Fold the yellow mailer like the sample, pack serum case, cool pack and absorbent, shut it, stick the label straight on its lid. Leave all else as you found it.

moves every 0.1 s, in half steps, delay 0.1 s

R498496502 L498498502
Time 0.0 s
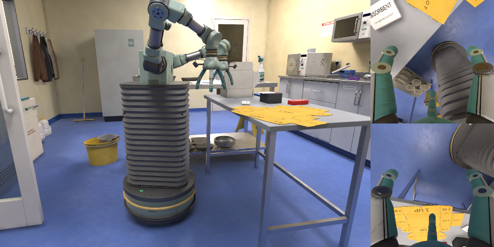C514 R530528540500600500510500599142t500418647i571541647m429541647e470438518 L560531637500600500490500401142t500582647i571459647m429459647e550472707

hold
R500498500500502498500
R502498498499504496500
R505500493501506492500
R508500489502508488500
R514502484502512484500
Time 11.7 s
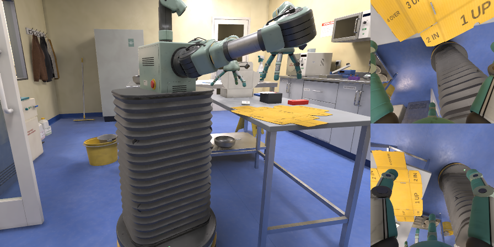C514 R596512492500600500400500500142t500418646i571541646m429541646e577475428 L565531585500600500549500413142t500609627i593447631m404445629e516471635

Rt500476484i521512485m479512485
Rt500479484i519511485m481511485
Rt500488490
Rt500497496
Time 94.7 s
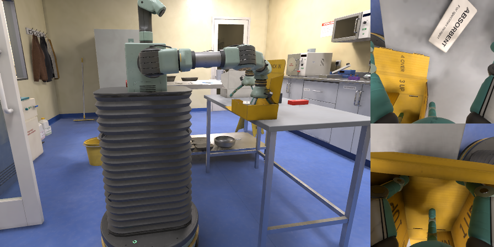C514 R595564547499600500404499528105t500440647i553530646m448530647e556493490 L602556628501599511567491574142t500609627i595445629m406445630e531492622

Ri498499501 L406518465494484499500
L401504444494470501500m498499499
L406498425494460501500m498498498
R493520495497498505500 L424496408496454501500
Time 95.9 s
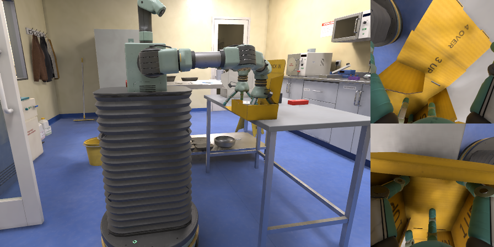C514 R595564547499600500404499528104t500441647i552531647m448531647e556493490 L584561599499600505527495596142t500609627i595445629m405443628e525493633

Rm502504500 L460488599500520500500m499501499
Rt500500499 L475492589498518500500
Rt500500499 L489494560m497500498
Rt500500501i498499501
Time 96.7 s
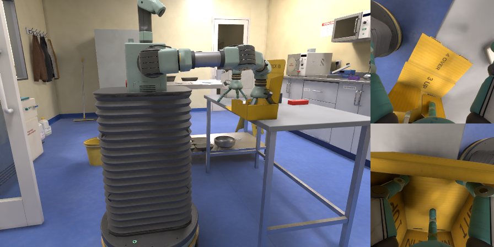C514 R595564547499600500404499527104t500440647i552530647m448532646e556493490 L578560615499600505538496593142t500609627i595445629m405445629e517491645

R496492501500502500500m501502501
R492488501500510502500
R486488500500520502500t500499500m500501501 L498498498
R480490499499528504500t500499499i500501500
R477492497499532504500i501501499m499497499
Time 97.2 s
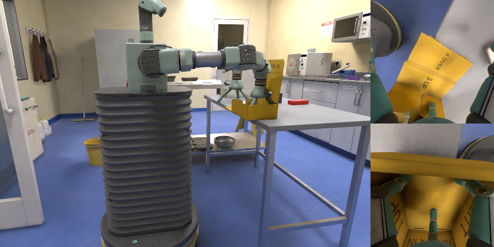C514 R595564548498600500405499531104t500440647i551529647m449534647e556492490 L579560615499600505538496593142t500609627i595445629m405445629e517491645

R484500498499524504500i502501499
R490508497
R496514499m499499500
R496516499500502500500
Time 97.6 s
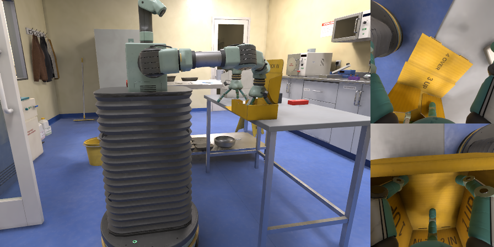C514 R592564548497600500410497544105t500439646i552530646m448531646e556493489 L578560615499600505537496593142t500609627i595445629m405446629e517491645

R498516498
R495520497t500500501
R497520496
Rt500501501
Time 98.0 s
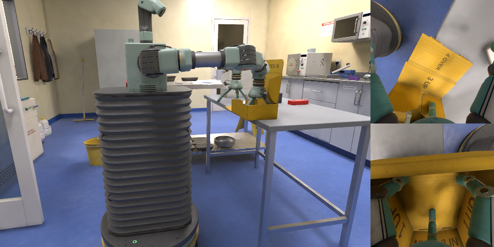C514 R592564548498600500411498545105t500439646i553530646m448530646e556493489 L578560615499600505537496593142t500609627i595445629m405446629e517491645

hold
hold
L476502491497486494500
L451504485494472489500
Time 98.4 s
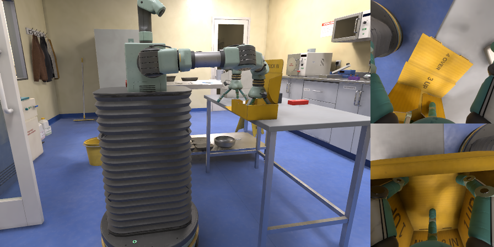C514 R592564548499600500411499545105t500440646i553531646m448531646e556493489 L578560615499600505537496593142t500609627i595445629m405446629e517491645

L428506480491458483500
L418506480489454479500
Rm499498501 L414508480487452480500
Rt500500501 L410514479487452480500
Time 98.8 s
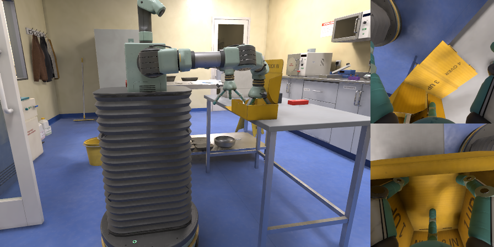C514 R592564548499600500411499545105t500440646i553531646m448531646e556493489 L568561613507600501518497598142t500609627i595445629m405446629e510493653

Ri499499501m498498501 L396522479483452480500
L382536481481454479500
L368548483479458479500
L366560485477462479500
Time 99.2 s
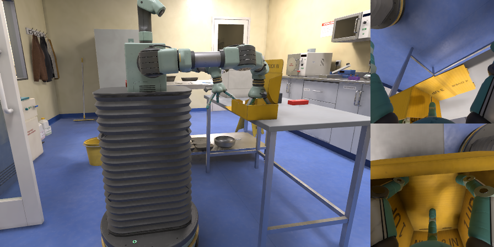C514 R592564548499600500411499545105t500440647i552530647m448531647e556493489 L553565610519598496493505600142t500609627i595445629m405446629e498500663

L391582490481470483500
Ri500500499m498498501 L428604494486478486500e429562525
L470620500492486489500
L503620504495490493500
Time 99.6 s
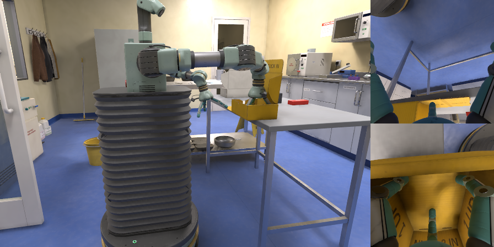C514 R592564548499600500411499545105t500439647i552530647m448530647e556493489 L538577609530595491479516596142t500609627i595445629m405446629e482510670

L536592509
L561554513
Rm497498500 L558504512
Rt500501500 L537464507
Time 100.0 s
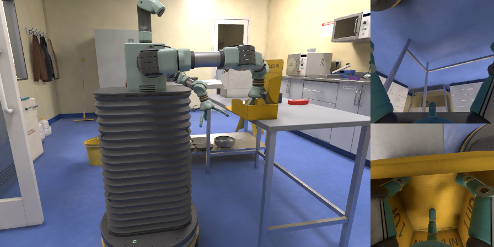C514 R592564548499600501411499545105t500439647i552530646m448530647e556493489 L542591610532594490476518595142t500609627i595445629m405446629e481518669

L517438504
L505426503500500502500e503458508
L500422502501500504500e505454507
L500416500499500506500
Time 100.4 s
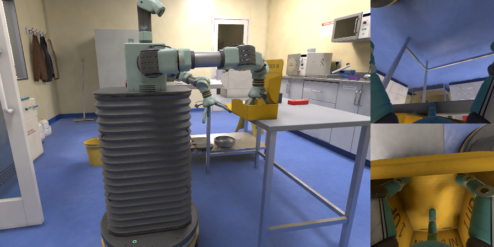C514 R592564548499600501411499545105t500439646i552530646m448530646e556493489 L546583611532594490476518595142t500609627i595445629m405446629e483515669

L497410496499500508500
Ri500500501 L499404494499502508500m498498498
L500402488499502508500
L501402482499504506500m497497497
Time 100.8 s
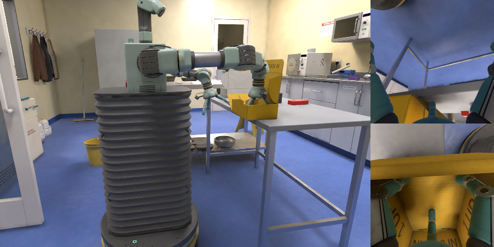C514 R592564548499600500411499545106t500439646i552530646m446530646e556494489 L545570611528596490475517595142t500609627i595445629m406446631e484508670

Rm499499501 L505408481503510506500m496497496
L510416482505520505500
Rt500501501m500499501 L515426490510532503500m498498497
L518436495512540502500m498498497e523450489
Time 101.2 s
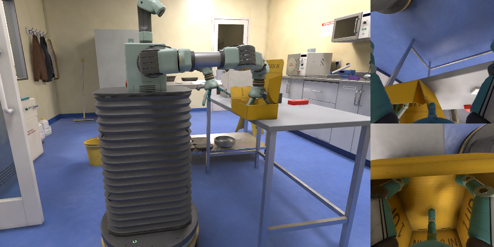C514 R592564548499600500411499545105t500439646i552530647m446530647e556493489 L546557609524597490480515597142t500609627i595445629m404445629e487501669

Ri501500500 L514454498510532501500
hold
Rm500500501 L504488497502508500500
Lm499499498
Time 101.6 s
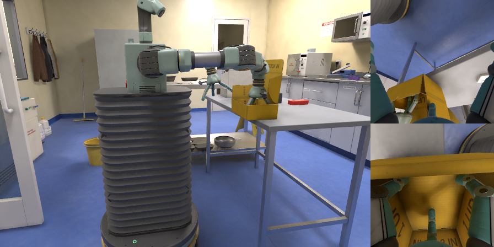C514 R592564548499600500411499545105t500439647i552530647m447530647e556494489 L548550608522597491495510599142t500609627i595445629m403444628e490494667

Rm501500501
Rm501500500 L500498498m499498498
hold
L502498500502502500500t500495504i496502503m504501502
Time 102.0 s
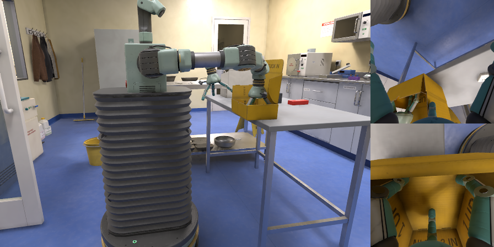C514 R593564548499600500411499545105t500440647i552530647m447530647e556494489 L548550608522597490496511599142t500609627i595445629m405446629e490494667

Ri501500499 L510496503504508497500t500488510i488506508m511506508
L521492507507516495500t500488510i488506508m511506508
Rm502500501 L530492512509522495500t500488509i489506508m511506508
L535490515509526493500t500488508i490506508m509505507
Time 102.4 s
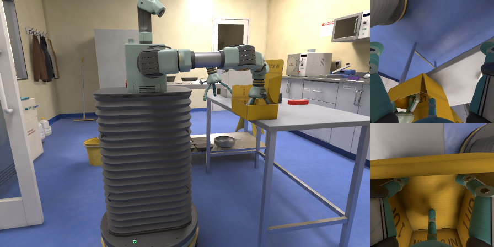C514 R593564548499600500411499545106t500440647i553530646m447530646e556494489 L550549609523597491500509600142t500598636i585451636m415451636e490494667

Ri499500501 L544486514513532490500t500489507i490506508m511506508
L553482514516538487500t500491506i490506507m510505507
L560478511520542487500t500492504i490506505m510505504
L564476509522544487500t500493503i490506503m510505502
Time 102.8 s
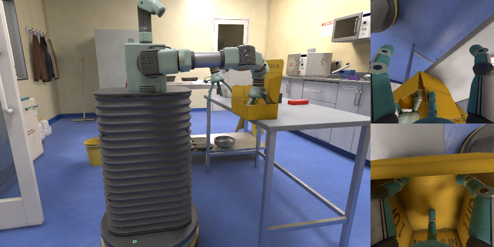C514 R593564548499600500411499546106t500440647i553530647m447530646e556494489 L557547612527596493517502598142t500585645i574457645m428459646e492492666

Rm503500501 L565474505522544487500t500493501i492505501m511506500
L567472502522544487500t500494500i489507500m510505499
L565472503525544488500t500494500i490506500m509505500
Ri499500500 L565470505525544488500t500490500i490506500m510505500
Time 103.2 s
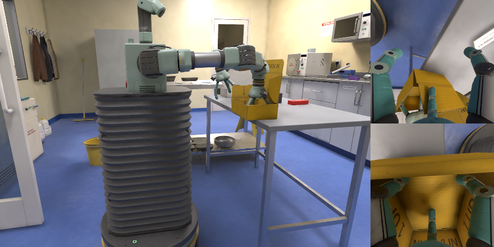C514 R593564548499600500411499546106t500440647i553530647m447530647e556494489 L567544613532595497540489591126t500576647i561465647m442467647e496489663

L563468505527544488500t500490500i489506500m510506500
L564468507527542488500t500491500i489506500m510506500
L561468505527542488500t500492500i490506500m504502500
Rm504500501 L559468501525540490500t500492500i496503500m504502500
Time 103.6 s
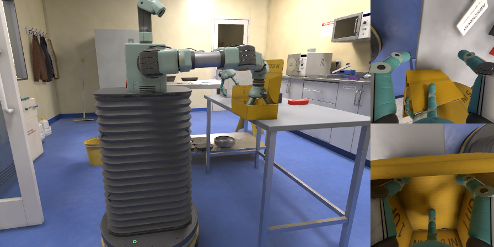C514 R593564548499600500411499546106t500440647i553530647m447530647e556494489 L577539614538593502558475577100t500564647i548472647m454473647e501485660

Rt500500499 L548472485519530489500t500491500i496502500
Rt500500499 L536476468512518488500t500490500i498501500
L526484454506506487500t500499500i494503500m504503500
Rt500500501 L519492449504502487500t500491499i483510497m516510497
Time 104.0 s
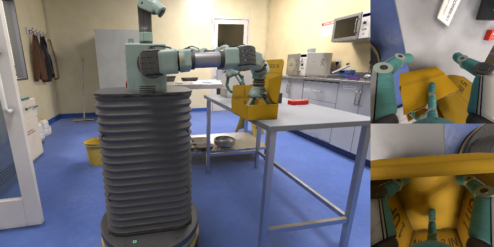C514 R593564548498600501411498546106t500440646i553530646m447530647e556494489 L584535612544590505568464564086t500553647i544475647m457475647e505482656

Ri498500500 L518502447502500486500t500480497i472516493m527516493e529502476
L517510449502500488500t500497500i504497500m494497500
L517518449502500486500i514492502m483490502
Rm505500500 L519522453502500488500m475485503
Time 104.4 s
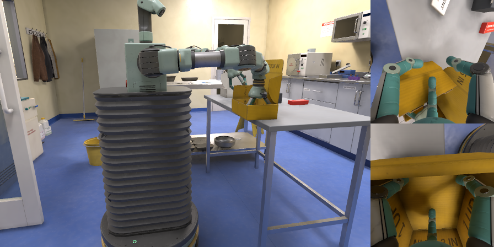C514 R593564548499600501411499546105t500440646i552530646m447530647e556493489 L587536605550587506565459564059t500544646i530482645m470483645e509482653

Rt500500501 L520528455m483490500
L520530459m488493499
Rm505500501 L519534463m492496499
L519536467
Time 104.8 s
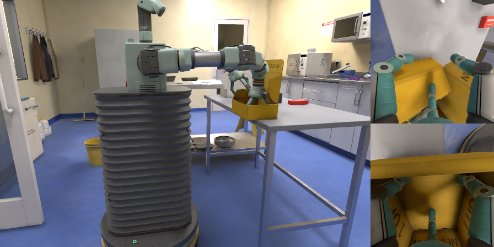C514 R593564548499600500411499546105t500439647i552530646m447530646e556493489 L590540599554584506563455563086t500550647i543475646m453473646e513485649

L520540471m495497500
L519540477m496497500
Ri500500501 L518540483m498498500
L516538487m500499501
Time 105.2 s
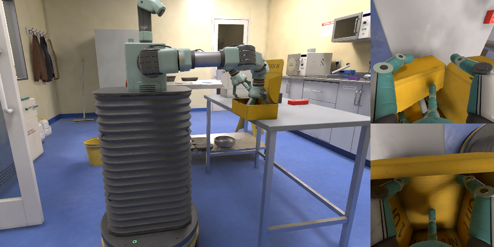C514 R593564548499600500411499546105t500440647i552530646m447530646e556493489 L593545594554584506563455563088t500550647i543475646m450472646e517488645

L517534491m502499501
L515532494m503500501
Rm506500501 L511528494m504501501
L505526495m505501500
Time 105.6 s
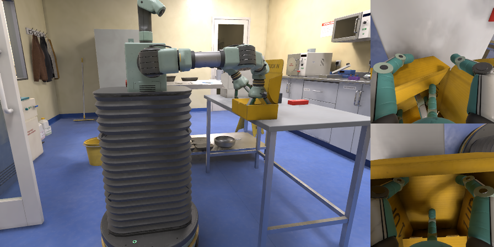C514 R593564548499600500411499546105t500440647i552530647m447530646e556493489 L595550593554584506563455563088t500550647i543475646m451472647e519492643

L502524498m505502500
Ri501499500 L500522498m506501500
L502520500m505501500
L502518498m505500500
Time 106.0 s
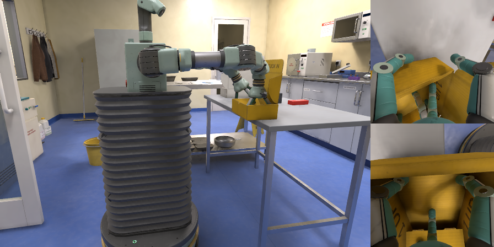C514 R593564548499600500411499546105t500440647i552530647m447530647e556493489 L596554593554584506563455564085t500550647i543475646m454475647e519494643

L500516498m505500500
L500514498
Ri501500499 L500512498
Rm506500501
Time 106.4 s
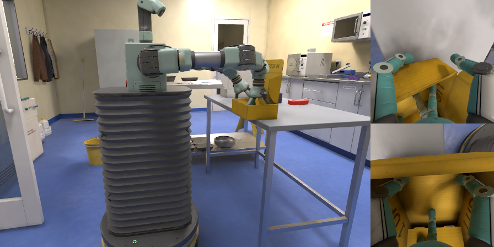C514 R593564548499600500411499546105t500440647i552530647m447530647e556493489 L596556592554584506563455563084t500550647i543475646m456476646e520496642

L500506500
L500504500m503498501
hold
Ri500500501
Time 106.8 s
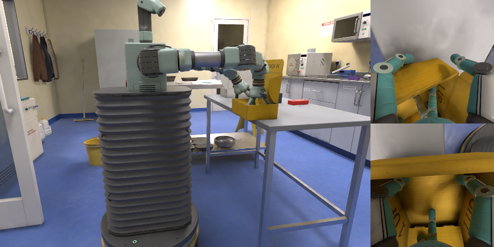C514 R593564548499600500411499546105t500440647i553530646m447530647e556493489 L596557592554584506563455563084t500550647i543475646m457476647e520496642

Lm503498500
hold
Rt500499500m507499501 Lt500496500i496502500m502499500
Ri499500500 L500502502t500488500i490506500m501500500
L500504502t500488500i490506500m500499500
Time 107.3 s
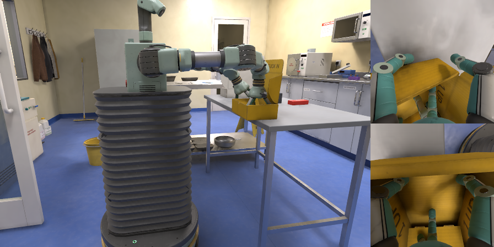C514 R593564548499600500411499546106t500440647i553530647m447530647e556493489 L596557592554584506563455563083t500550647i543475646m457475647e520496642

Lt500488500i490506500m500499500
L500506502t500488500i490506500m501500500
L500506502t500487500i490506500m501500500
L500508502t500487500i490506500
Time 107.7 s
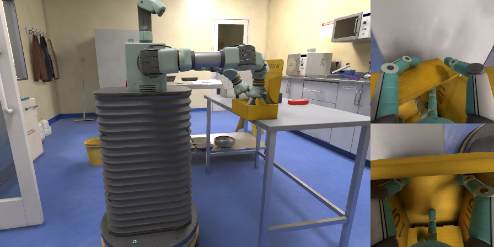C514 R593564548499600501411499546106t500439646i553530647m447530647e556493489 L596557592554584506563455563064t500534647i531482646m456475646e520497642

L502506502t500489500i490506500m501499500
L502506502t500494499i491505500
L502506502t500496499i496502500
L502506502t500499500i499500500
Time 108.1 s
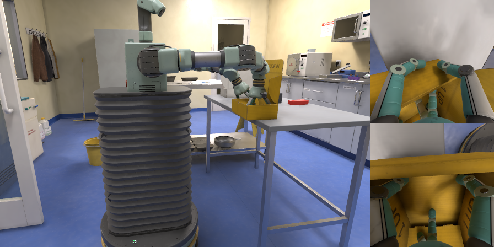C514 R593564548499600501411499546106t500439646i553530647m447530647e556493489 L596558592554584506563455563047t500520647i520489647m455475646e520497642

L502508502t500494498i495503497m509504500
Ri498500500 Lt500495498
Rm508500501 L502508500t500495498i494503497m509504499
Lt500497499i497502499m507503499
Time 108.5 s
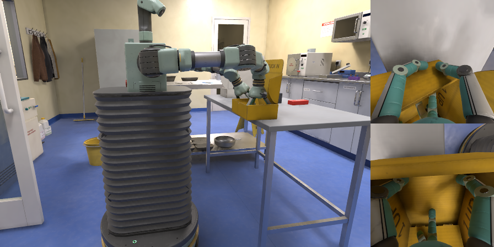C514 R593564548499600501411499546106t500439646i553530647m447530647e556493489 L597559592554584506563455563037t500515645i515491645m458477646e520498642

L502506500t500498500i498501500m506503500
Lt500498500i498501500m506503500
L502506500i498501500
L502506500t500498500i497501500m505502500
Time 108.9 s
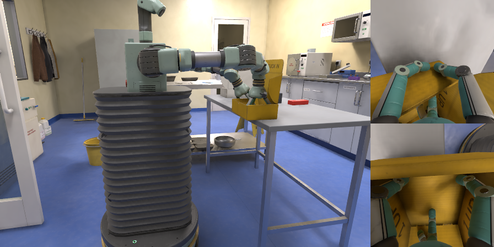C514 R593564548499600501411499546105t500440646i552530646m447530647e556493489 L597560592554584506563455563030t500512644i512493644m462479646e520499641

L502506500t500498500m505502500
L502506500t500497499i496502499m506503499
L502506500t500496499i495502498m507504499
L502506500t500495498i494503497m508504498
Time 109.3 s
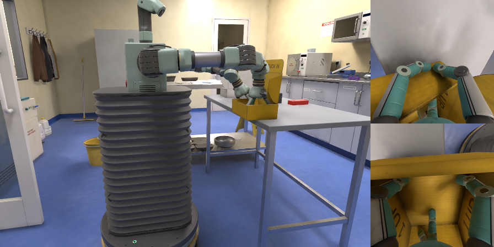C514 R593564548499600501411499546105t500439646i552530646m447530647e556493489 L597561592554584506563455563025t500510644i510495644m465480646e520499641

L502504498t500494498i493503497m508504499
L502502498t500494498i493503497m508504499
Lt500493498i493503497m508504499
Lt500492497i491504496m510505498
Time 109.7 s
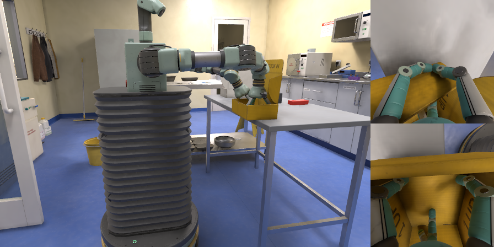C514 R593564548499600501411499546105t500439646i552530646m447530647e556493489 L597562593554584506563455563018t500507644i507497643m469483645e520500641

Lt500491496i490505495m511506497
Ri499500501
Lt500494498i493503497m507504499
Rt500500501 Lt500496499i496502499m504503500
Rm508499500 Lt500495498i495502498m505503499
Rm507499500 Lt500487493i485508491m516510495
Rm505499500 L502500498t500485491i483509488m519512493
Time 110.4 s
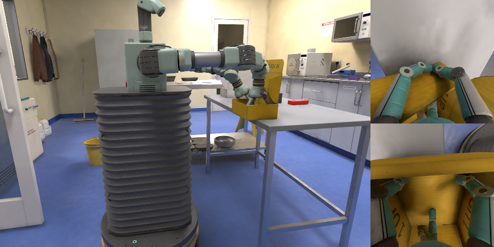C514 R592564548499600500411499546104t500439647i552530647m450531647e556493489 L597562593554584506563455563018t500507645i507497644m469482646e520499641

Ri500501500 L501496496t500484491i481510487m521513492
Rm503499501 L501492496t500483490i480511486m522513491
Rm502499501 L501488496i480511485
Rm501499501 L501484496t500482489i479512484m523514490e504486497
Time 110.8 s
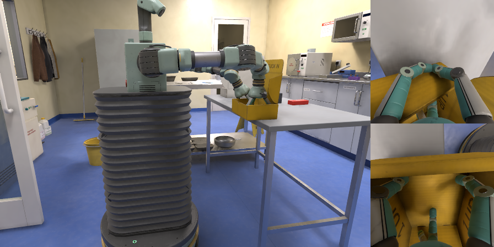C514 R592564548499600500411499546103t500439647i552530647m451530646e556493489 L597562593554584506563455563014t500505645i506497644m471484645e520499641

Ri501501499 L501478496500500498500t500481488i478513483
Rm500499501 L501476496i477514482m524515489
Rm499498501 Lt500480487i476514481m525516488
Rm498498501 L499480496t500479486i475515480m525517487
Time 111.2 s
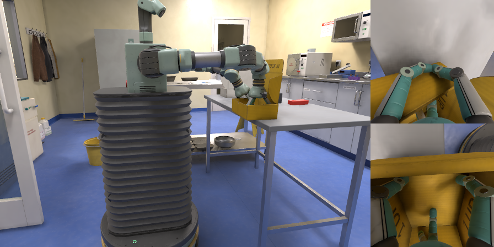C514 R593564548499600501411498546103t500439647i552531646m451531646e556493488 L597561593553584506563455563013t500505645i506496644m472483645e521498641

Li474515479
Rt500501500m497498502 Lt500480487i476515481m521515488
Ri500499501m496498502 Lt500481489i477514483m517512491
Rm495498502 Lt500483490i479513485m513509493
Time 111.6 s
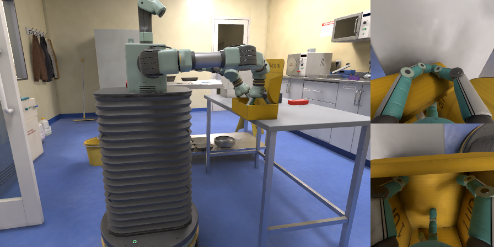C514 R592564548498600502411498545104t500439647i553531646m451531646e556493488 L597560593554584507563455563008t500504645i506495644m479487644e520497641

Lt500484491i481513487m511508495
Rt500501500m494498501 Lt500486492i483511489m508506496
Rm493499501 L499488494t500490495i488508493m505504498
L499496494t500497498i496503497m502501499
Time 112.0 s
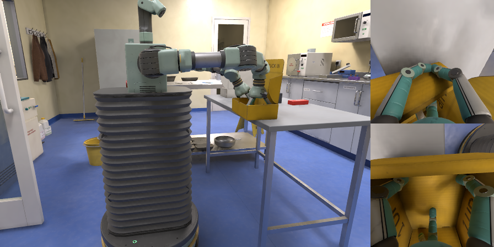C514 R592564548498600502411498545104t500439647i553530647m451530647e556494488 L597560593554584507563455563008t500504646i506495646m479488644e520497641

Rm492499500 L499504494t500501500i500500499m499500500
Rt500502500i500500499 L501514494t500502499i501499499m498499500
L499520494t500503499i502498499m497498500
Rm494500500 L501522496t500503499i503497500m496497500
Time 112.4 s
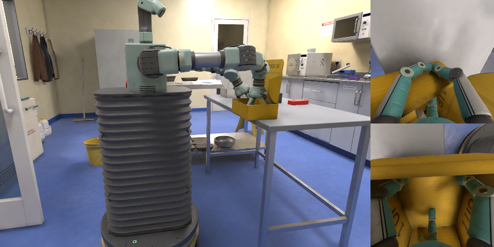C514 R592564548498600501411498545105t500439646i552530647m448529647e556494488 L597560593554584506562455564011t500506646i508495646m478487644e520498641

Rm496501500 L499518496t500512500i508494501m495497501
Lt500514500i509494501m497499501
Rt500502501m498501500 Lt500513500i509494501m500500502
Ri500500501 Lt500504501i505497501m502502502
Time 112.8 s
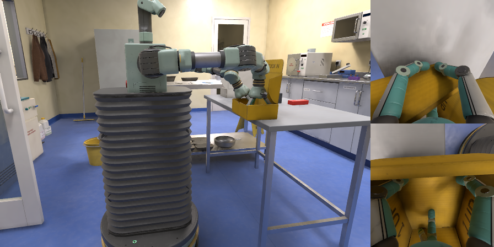C514 R593564548499600501411498545107t500439646i553530646m445530647e556494488 L597563592554584506563455563027t500517646i514491646m474484645e521500641

Rm500501500 L500500500t500499501i500500501m504502501
Rt500502501 Lm505503500
Rm501500501 Lt500498500m506503500
Rm502500501 Lm506504500
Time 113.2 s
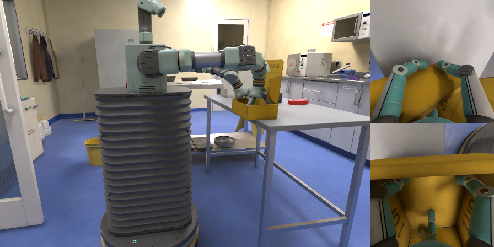C514 R593564548499600500411499545107t500439646i553530647m444530646e556494489 L597563592554584506563455563029t500521647i517490646m477486647e521500641

Rt500502502 Lm505503500
Ri499500500m503500500 Lm505503500
Rt500502501i499499500m502501500 L498500500m505503499
Rt500505500i494496500m507498501 Li501500500m505503499
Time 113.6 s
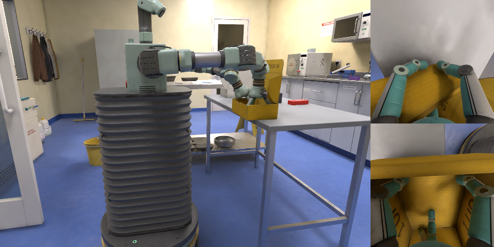C514 R593564548499600500411499545107t500440647i553530647m445530647e556493489 L597563592554584506563455563025t500520647i517490647m480488648e521500641

Rt500508500i489494500m512495501 Lm506503498
Rt500509500 Lm506503498
Rt500507500i493496501m511495501
Rt500505500i498499501m507496501 Lm506503497
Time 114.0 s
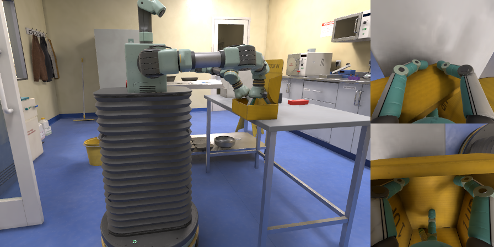C514 R593564548499600500411499545101t500440647i547527646m447530646e556493489 L597563592554584506563455563024t500520647i517491647m481489648e521500641

Rt500503500i501500500m504498500 Lm507503497
Rt500501500i503502500m502499500 L499498504t500495500i496502500m504502499
Rm501500500 L499494504m502501499
Ri504503501 L499488504t500495500i496502500
